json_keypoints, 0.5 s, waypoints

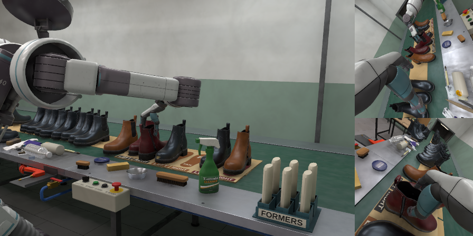R 724 53 890, 1 -6 -100, -21 98 -6, 43, tips 21 25 153, 30 90 155, 6 87 154. L 428 555 1108, 21 17 -96, -67 74 -1, 119, tips 21 14 152, 30 -130 154, 6 -130 154. Base. Camera -403 -1236 1253, 71 68 -16, 69 -72 1
{"right": {"points": [723.1, 59.5, 1009.4, 730.5, 21.8, 891.4, 717.4, 83.5, 887.8], "thumb": [21.0, 24.8, 153.1], "index": [30.4, 89.6, 154.7], "middle": [6.3, 87.0, 154.1]}, "left": {"points": [403.5, 534.3, 1223.4, 381.6, 606.7, 1107.2, 475.0, 503.7, 1108.6], "thumb": [21.4, 13.5, 151.9], "index": [29.9, -129.6, 153.6], "middle": [5.8, -130.1, 154.5]}, "base": [0.0, 0.0, 0.000]}

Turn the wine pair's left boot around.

{"right": {"points": [690.6, 48.1, 1072.6, 726.9, 28.6, 957.4, 717.6, 74.6, 956.3], "thumb": [24.7, 59.3, 143.3], "index": [29.9, 64.9, 147.9], "middle": [6.6, 75.2, 150.3]}, "left": {"points": [404.0, 534.3, 1223.1, 382.2, 606.7, 1106.9, 475.5, 503.7, 1108.3]}, "base": [-0.1, 0.0, 0.000]}
